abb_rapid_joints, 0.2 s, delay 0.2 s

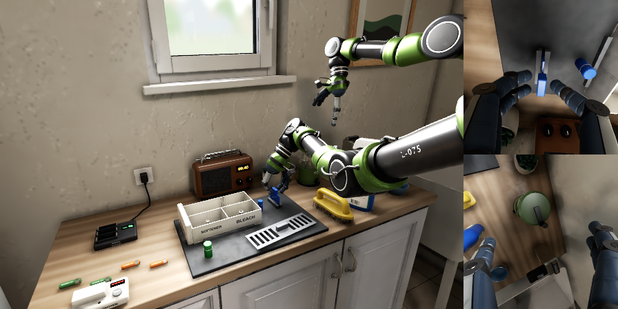R joints -8 91 5 11 -112 16, 818 -105 333, 38 5 -92, 92 -15 37, 126, tips 0 -75 146, 12 74 147, -12 74 147. L joints -12 47 50 -41 -99 -78, 742 158 78, 13 0 -99, -5 100 0, 26, tips 0 22 145, 12 -21 147, -12 -21 147. Torso joints 644. Camera 5 574 533, 89 -30 -35, -33 -94 -5
T_ROB_R: MoveAbsJ [-7.6,91.1,4.9,10.7,-111.9,16.5], vmax, fine, tool0;
T_ROB_R: g_MoveTo 126.1;
T_ROB_R: Set_thumb [0.0,-74.8,145.6];
T_ROB_R: Set_index [11.5,73.6,146.7];
T_ROB_R: Set_middle [-11.5,73.6,146.7];
T_ROB_L: MoveAbsJ [-12.0,47.0,50.1,-40.8,-99.0,-78.0], vmax, fine, tool0;
T_ROB_L: g_MoveTo 25.6;
T_ROB_L: Set_thumb [0.0,22.1,145.4];
T_ROB_L: Set_index [11.5,-20.6,146.7];
T_ROB_L: Set_middle [-11.5,-20.6,146.7];
Set_torso [643.5];

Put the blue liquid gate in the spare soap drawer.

T_ROB_R: MoveAbsJ [-7.6,91.0,5.0,10.7,-111.9,16.5], vmax, fine, tool0;
T_ROB_L: MoveAbsJ [-11.9,47.5,49.2,-40.8,-98.6,-77.8], vmax, fine, tool0;
T_ROB_L: g_MoveTo 15.3;
T_ROB_L: Set_thumb [0.0,17.1,145.4];
T_ROB_L: Set_index [11.5,-15.6,146.7];
T_ROB_L: Set_middle [-11.5,-15.6,146.7];
